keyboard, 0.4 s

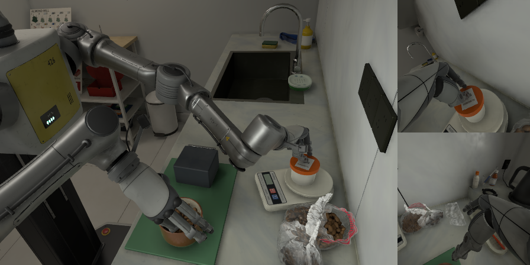R -64 462 387, 43 87 24, 50 -1 -87, 101, tips 9 -7 134, 26 110 135, 7 110 135, -11 44 71. L 254 569 643, 34 94 4, -54 23 -81, 0, tips 18 -49 132, 19 -81 140, 7 -48 67, -12 -47 60. Base. Camera 686, -5 57 82, 100 10 0

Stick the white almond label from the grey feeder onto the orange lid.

L> a3 r9 s6 k2 j1 z5 index 0 -5 0
